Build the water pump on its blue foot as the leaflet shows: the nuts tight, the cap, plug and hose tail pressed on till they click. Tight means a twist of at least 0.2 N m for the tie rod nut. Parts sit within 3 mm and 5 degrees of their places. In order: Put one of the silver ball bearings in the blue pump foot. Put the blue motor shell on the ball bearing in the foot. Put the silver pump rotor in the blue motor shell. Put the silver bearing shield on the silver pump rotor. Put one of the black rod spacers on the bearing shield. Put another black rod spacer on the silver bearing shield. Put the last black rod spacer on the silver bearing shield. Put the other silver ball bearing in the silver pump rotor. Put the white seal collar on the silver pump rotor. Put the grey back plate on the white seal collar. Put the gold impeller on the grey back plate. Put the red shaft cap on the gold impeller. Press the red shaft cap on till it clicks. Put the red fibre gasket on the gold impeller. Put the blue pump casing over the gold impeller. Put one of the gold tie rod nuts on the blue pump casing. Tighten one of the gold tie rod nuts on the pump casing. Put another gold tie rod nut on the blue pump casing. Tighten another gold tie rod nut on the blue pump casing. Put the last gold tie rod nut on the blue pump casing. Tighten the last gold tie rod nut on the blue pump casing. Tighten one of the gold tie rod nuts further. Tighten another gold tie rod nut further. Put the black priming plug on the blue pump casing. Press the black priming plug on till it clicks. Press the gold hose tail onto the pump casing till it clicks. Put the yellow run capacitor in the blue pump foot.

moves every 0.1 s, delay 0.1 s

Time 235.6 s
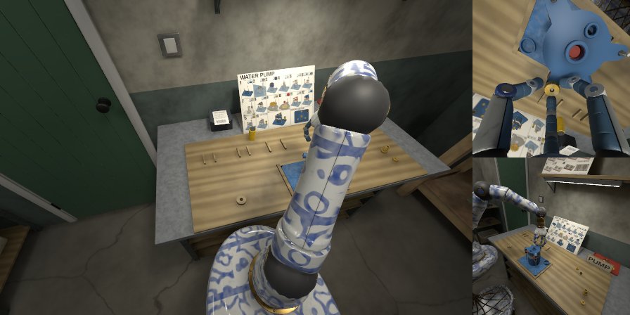C551 R575632382501600500404501474031t500477647i521512647m480512647e543541312

hold
Rt500506500m504497500
Rt500506500i499499499m505497500
Rt500501500m502499500
Rt500505497i491495496m506497497
R500500500t500509495i486492493m510494494
Rt500510495i486492493m511494494
R500499500500512501500
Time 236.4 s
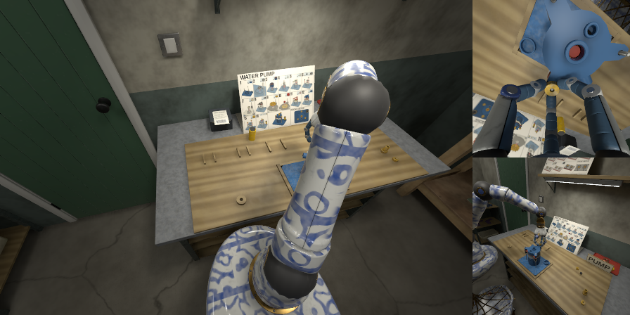C551 R575632382501600500403501474020t500483647i517510647m485509647e543541312

R500499500500534501500i487492494m510494495
R500499500500550500500t500509496i487493494
R500499500500556500500i486493493m510493494e488501506
R500499500500556500500t500511495i484493492m511492493
R500499500500556500500t500512494i482492491m513491492
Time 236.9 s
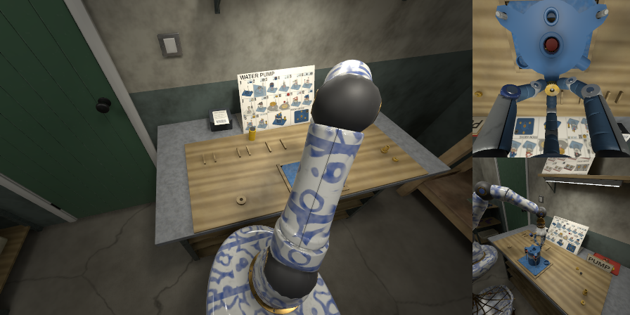C551 R575632382500600500407500538020t500483647i517509647m485509646e539542313

R500499499501556501500
R500499499501556501500i482491491
R500499499500556500500
R500499499500556500500
R500499499500556501500
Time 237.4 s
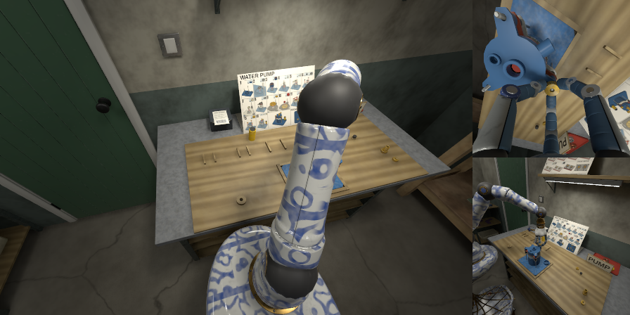C551 R575632381500600500487500599019t500483646i517509647m485508646e534542316

R500499499500556501500
R499499499500556500500e486503506
R499499499500556500500
R499499500500556500500
R499499500501556500500
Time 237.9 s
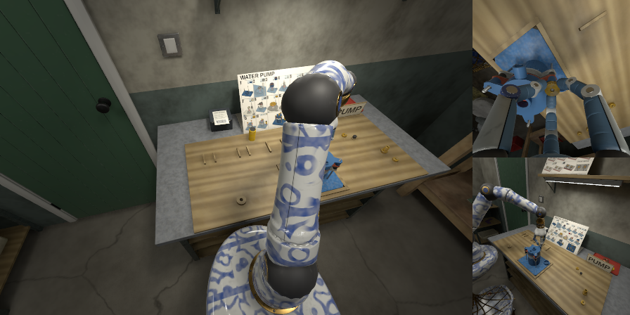C551 R575632381499600500580501560019t500483646i517509647m485509646e529544319

R499499500501556500500
R499499500500556500500
R499499500500556501500
R498499500500556501500e485509509
R498499500500557500500
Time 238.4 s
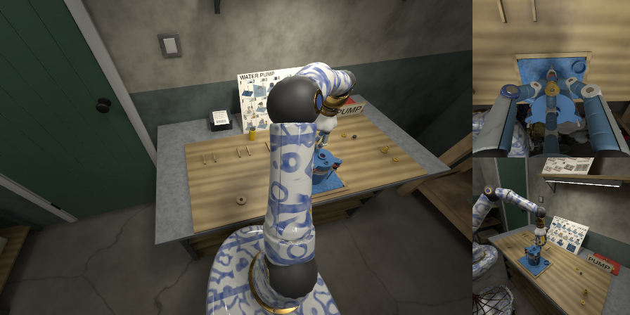C551 R574632381500600500592500460019t500483646i517509647m485509646e523547322

R498499500500557500500
R499499500500556501500
R499499501500556501500
R499499501500543500500
R498499500500521500500
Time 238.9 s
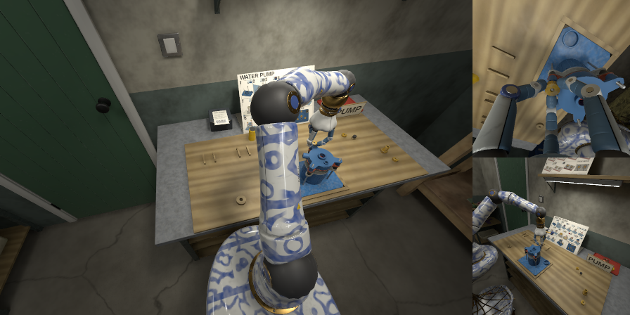C551 R574632381500600500510500401019t500483646i517509647m486509646e515552328

R498499500500505500500i481492491
hold
hold
Rt500506498i490496496m506496497
R499499500500498501500t500499500i500499500m500500501
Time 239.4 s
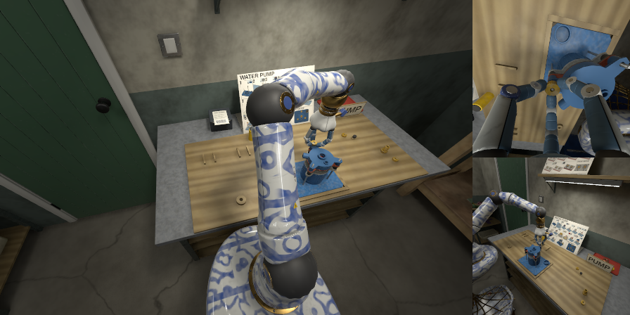C551 R574632382501600500491500400019t500483646i518509647m486509646e514553328

R499499500500496500500i501500500m499500500
R499500500500491500500t500499500i501501500m499501500
R499500499500473500500t500498499i501501499m498501499
R501500498500454500500t500497500i501501499m497502500
R501500499500446500500t500496500i502501499e511491492
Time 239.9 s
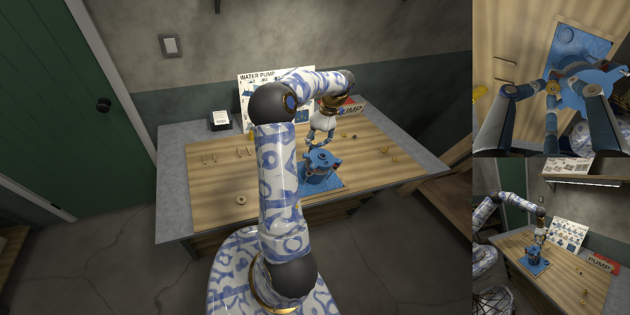C551 R574632381500600500511500401024t500481646i520511648m484510646e515552327

R501500499499445500500m498501500
R501499499500445499500t500498500i501500500m498501500
R501499499500444499500t500499500i499500500
R501499499500444500500
R501500500500445500500m499500500
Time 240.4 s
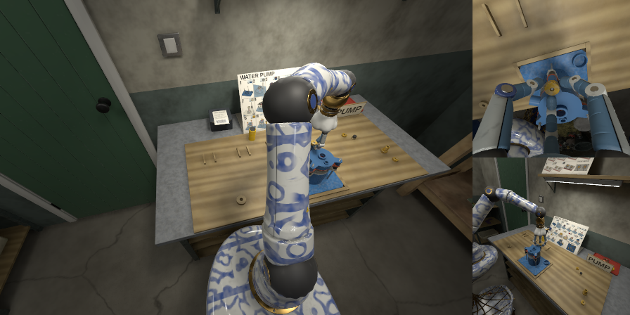C551 R574632381500600500591500458030t500477646i522512647m481512646e522547323

R501500499500445500500
R501499499500445499500
R501500500500445499500
R501500500499444500500
R501500501499445500500
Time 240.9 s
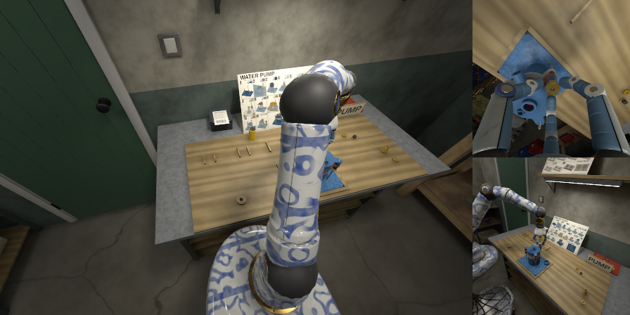C551 R575632381500600500582500558030t500477646i521512647m480512646e529543318

R501499501500445499500e508498497
R501499501500445499500
R500500501500445500500
R501500501500445500500
R501500500500444499500
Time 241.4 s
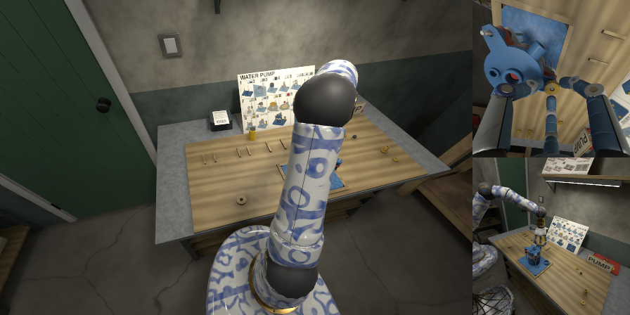C551 R575632381500600500492500600030t500477646i521512647m480512646e534542316

R499500501499444499500
R499500501499445500500
R499500501500445500500
R500500500500444500500
R499500500500444499500
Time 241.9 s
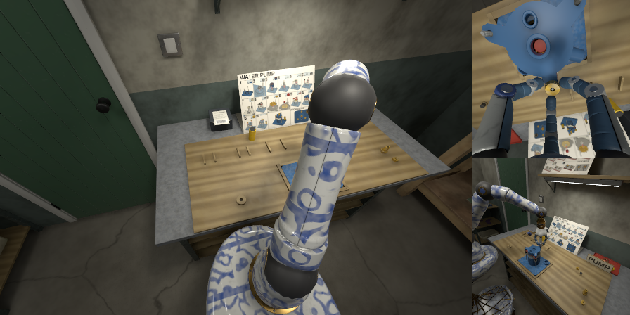C551 R575632382500600500410500543030t500477646i521512647m480512646e540542313

R499500501500449499500
R499499500500468500500
R500499500500488500500
hold
hold
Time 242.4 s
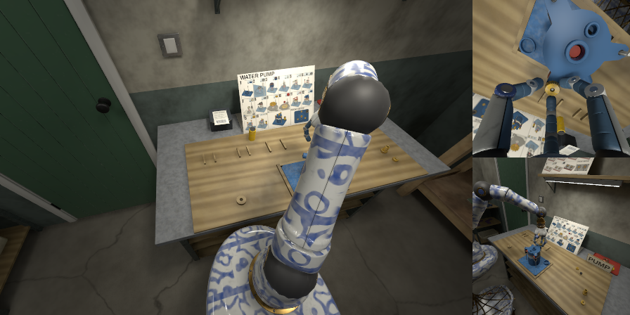C551 R575632382500600500404500473030t500477646i521512647m480512646e543541312

Rt500502500i496498499m502499500
Rt500505500i495497499m504498500
hold
Rt500505500i499500500m504498500
R500500500t500505500m504498500
Rt500499500m504498500
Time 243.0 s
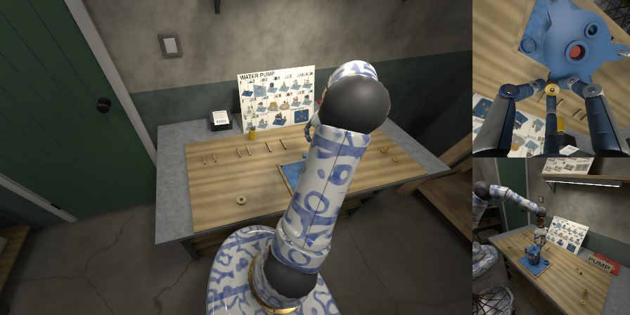C551 R575632382500600500404500474023t500482647i518511647m484510646e543541312

Rt500503498i494497497m503498498
Rt500507496i489493495m508495495
R500500500500504500500t500509496i488493494m509494494
R500500500500524500500
R500500500500544500500i489494495
R500499500500554501500t500509496i488494494m510494495
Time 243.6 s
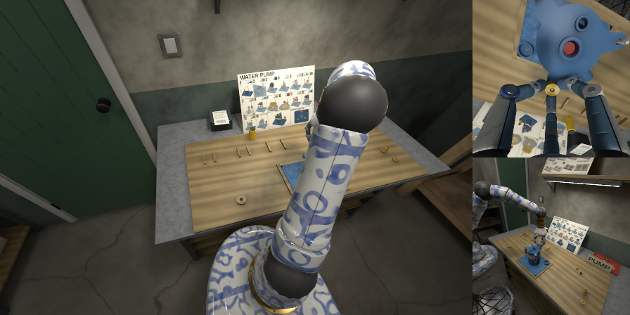C551 R575632382500600500400500497020t500483646i518509646m485509646e542541312

R500499500500556501500t500510496i486493494m511494495e488501506
R500500500500557500500t500511495i485493493m512493494
R500500499500557500500t500511495i484493492m513492493
R500500499501556501500m512492493
R500499499501556501500
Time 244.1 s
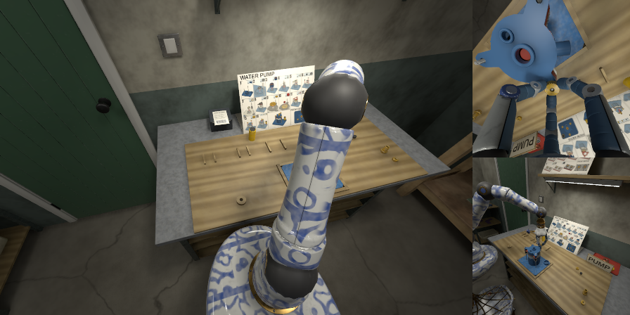C551 R575632381500600500448500585019t500483646i518509646m486509646e537542315

R500499499500557500500
R499500499500556500500
R499500499500556501500
R499499499500556501500
R499499500500556500500
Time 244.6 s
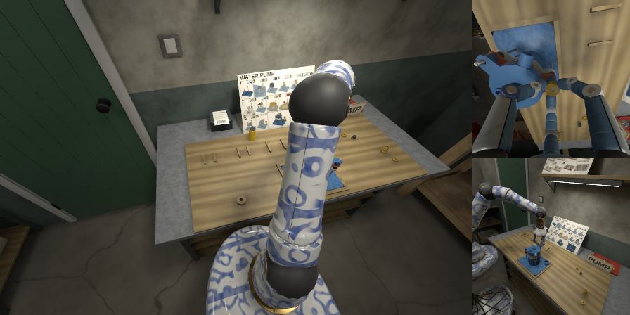C551 R575632381499600500549501587019t500484646i517509646m485508646e532543317

R499500500501556500500e486505507
R499500500501556500500
R499499500500556501500
R499499500500556501500
R499500500500557500500
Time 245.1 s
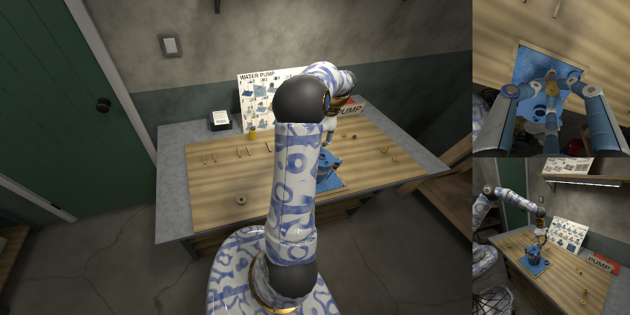C551 R574632381499600500600501501019t500484646i517509646m485509646e525545321

R498500500500557500500
R499500500500556500500
R499499501500556500500
R499499501500557500500e485511511
R499500501501556500500
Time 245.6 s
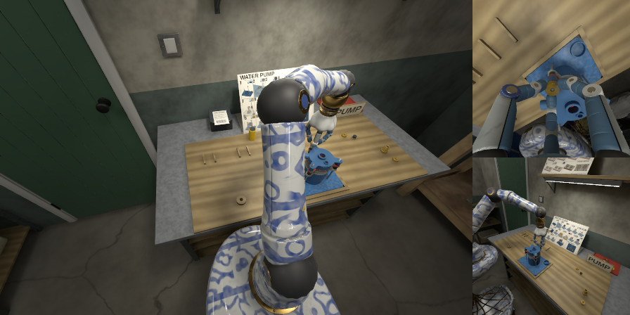C551 R574632381500600500550500413019t500484646i517509646m486509646e519549325

R499500501501552500500
R499499500500533501500
R499499500500512500500
R499500500500502500500
hold
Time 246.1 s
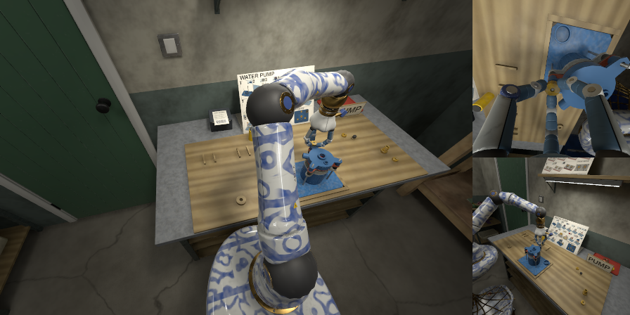C551 R574632382500600501490501400019t500484646i518509646m486509646e514554329

Rt500508496i488495495m509494495
Rt500503499i496498499m503498499
R499499500500498500500t500499500i501500500m499500500
R499499500500496500500t500499500i501501500m499501500
R499500500500491500500t500498500m498501500
R500500499500474500500t500498500i501501500m498501500
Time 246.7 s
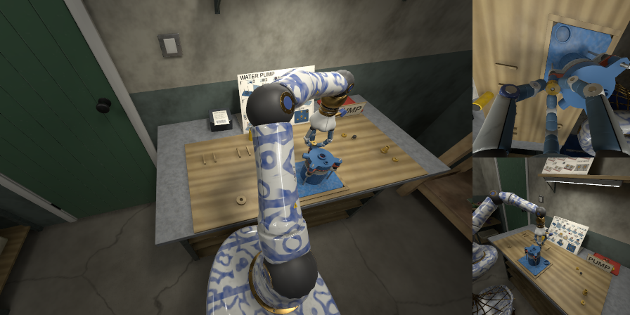C551 R574632382500600500493500400023t500482646i520510647m485510646e514553329

R501500498500456500500t500497500i501501499m497501500
R501500498500448500500i502500499
R501500499500447500500t500498500i501500499m498501500e510492492
R501499499500447499500t500498500i499500500m498501500
R501499499500447499500t500498500
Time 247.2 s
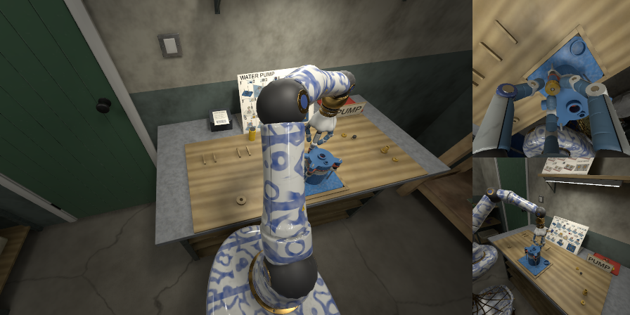C551 R574632381499600501563501423028t500479646i522511646m482511646e519549325

R501499499500447499500
R501500500499447500500m499500500
R501500500499447500500
R501500500500447500500
R501499499500447500500
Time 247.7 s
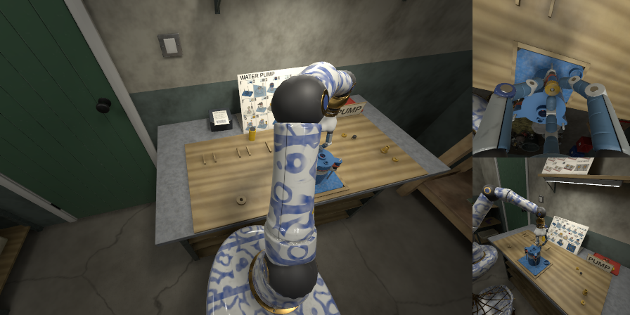C551 R575632381500600500599500512030t500477646i520511646m481511646e526545320

R501499500500446500500
R501500501500446499500
R501500501500446499500
R501500501500447500500
R501500501500451500500
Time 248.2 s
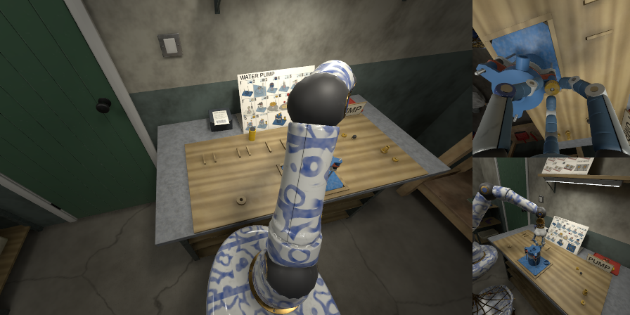C551 R575632381500600500543500590030t500477646i520511646m480511646e532543317

R500500500500469500500
hold
hold
hold
Rt500504500i496498500m503498500
hold
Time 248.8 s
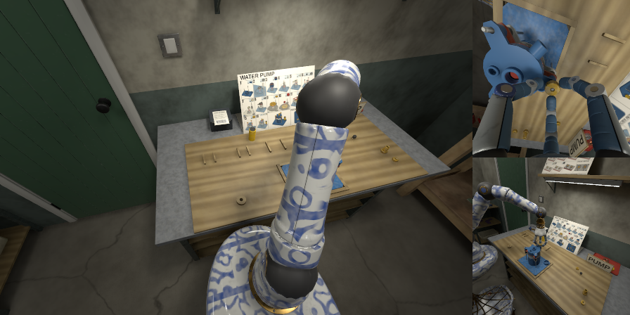C551 R575632381500600500497500600030t500477646i520511646m480511646e535542316

Rt500504500
Rt500504500i500501500m503498501
Rt500504500m503498501
Rt500499500m504498500
Rt500501500i499499500m501500500
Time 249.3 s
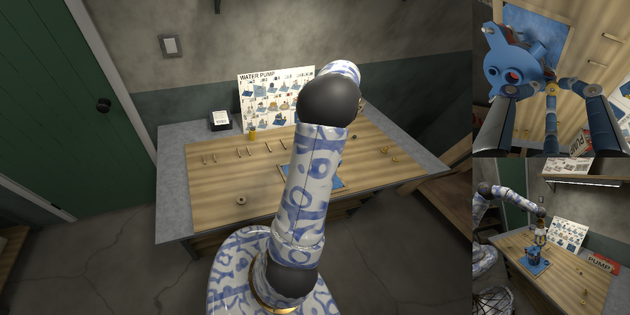C551 R575632381500600500498500600023t500482647i519511647m484509647e535542316

Rt500505498i493495497m506497497
Rt500510496i488493495m511494494
hold
R500499500500512500500
R499499500500534500500e490503505
R499500500500550500500
R499500500500555500500i488495494m510494494
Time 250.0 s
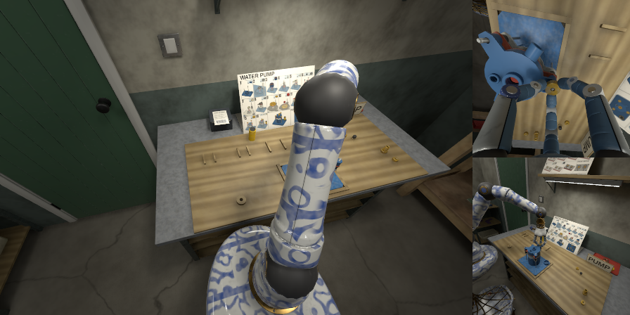C551 R575632381500600500521500598020t500483646i518510647m486508646e533543317

R499499500500555501500t500510495i487494493m512493493
R499499500500555501500t500511495i485493493m513492493
R499500500500555500500t500512494i485493492m514492492
R498500500500556500500
R499499500501556500500
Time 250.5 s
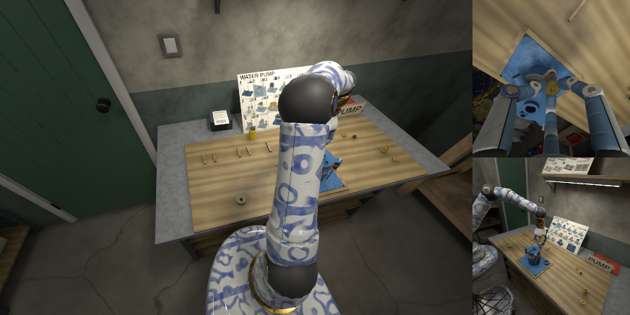C551 R575632381499600499595501533019t500483646i517510646m486508646e527545320

R499499501501556500500e485506508
R499499501500556500500
R499499501500555500500
R499499501500555500500
R499499501500556501500
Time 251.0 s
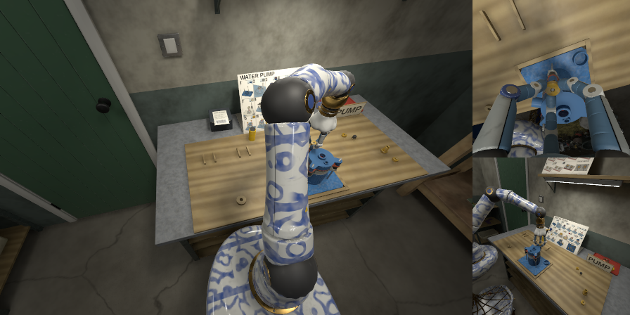C551 R574632381500600500576500435019t500484646i517510646m486508646e520548324

R500500501501556501500
R500499501501556500500
R500499501500543500500e489512509
R500499500500520500500
R500499500500505500500
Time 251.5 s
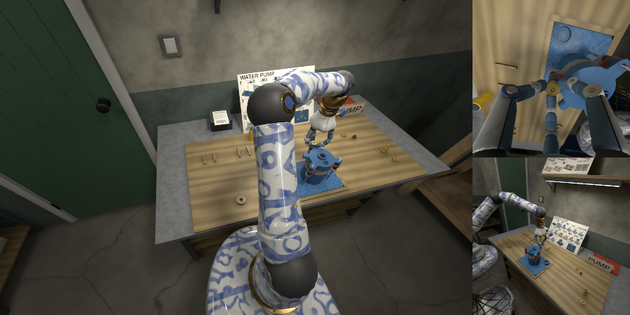C551 R574632382500600500488500401019t500484646i518511646m486508646e514554329

Rt500509496i486493493m511494494
Rt500507497i488495495m509495496
Rt500504499i494497498m505497498
Rt500501500i500499500m501500500
Rt500499500i501500500m499500500
Rt500499499i501501499m499501499
Rt500498499i501501499m498501499
Rt500497499i502501499m498501499
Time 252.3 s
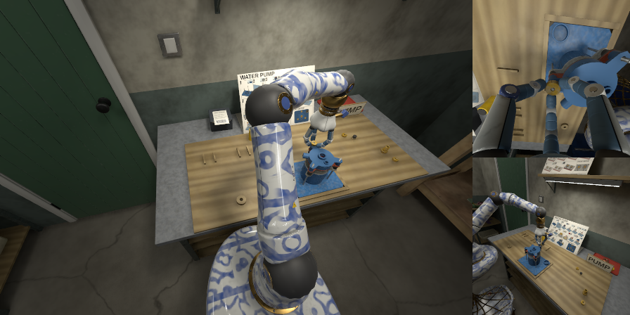C551 R574632382500600500483500401023t500482646i520512646m485509646e514554329

Rt500493500i505503500m494503500
Rm494503501
Ri502501501
Ri499499501
R500496499i498499500
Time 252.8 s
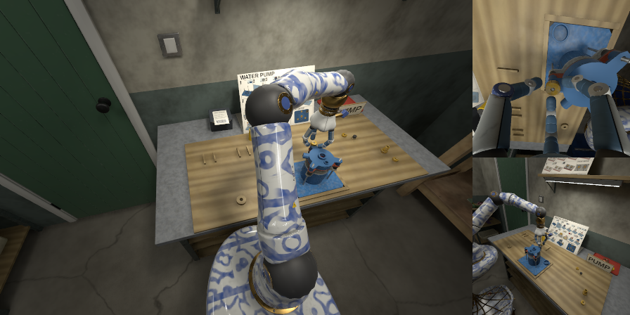C551 R574632382500600500483500401036t500475646i524514646m479512646e514554329

R500490499
R500484500
R500480500
R500483500
hold
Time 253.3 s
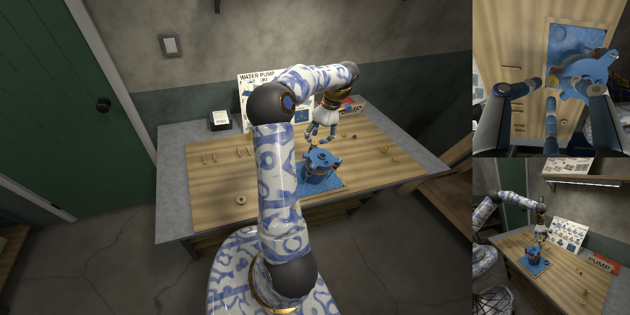C551 R574625382500600501483501401035t500475646i522513646m478512647e514553328

R500498500
hold
hold
B500498500
B500492500
B500483500
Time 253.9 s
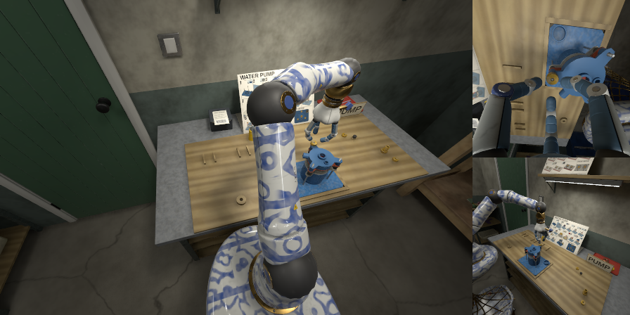C551 R574624382500600501483501401035t500475646i522513646m478512647e514552327

B500474500
B500465500
B500459500
B500454501
B501449501
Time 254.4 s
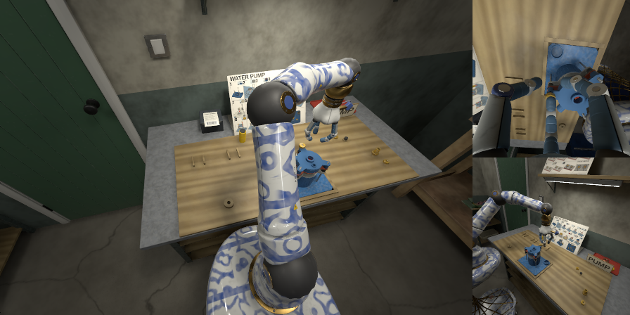C551 R574624382500600500483501401035t500475646i522513646m478512647e514552327

B501446500
B500445500
B500445500
B500446501
B500449501
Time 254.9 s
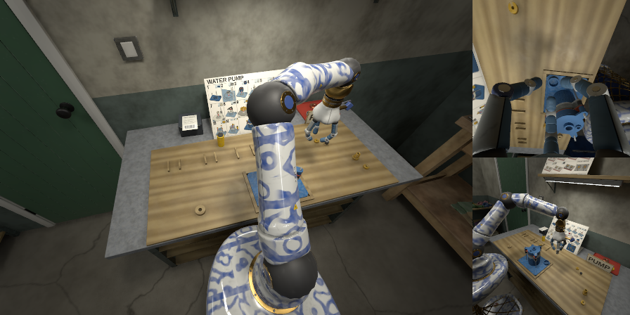C551 R574624382500600501483501401035t500475646i522513646m478512647e514552327

B500454500
B500460500
B500468500
B500476500
B500485500
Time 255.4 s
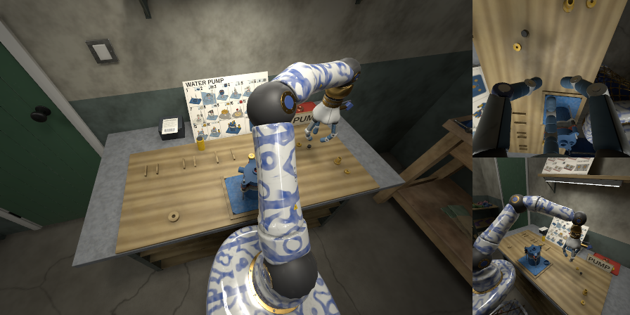C551 R574624382500600500483500401035t500475646i522513646m478512647e514552327

B500493500
hold
hold
hold
hold
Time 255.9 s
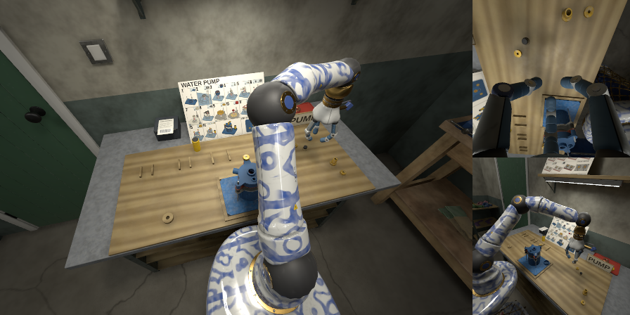C551 R574624382500600500483500401035t500475646i522513646m478512647e514552327

R499500505500486500500t500497500i502501500m497502500
R498500511500472500500
R499504513500467500500
R499508513500467499500
R498511513500467499500
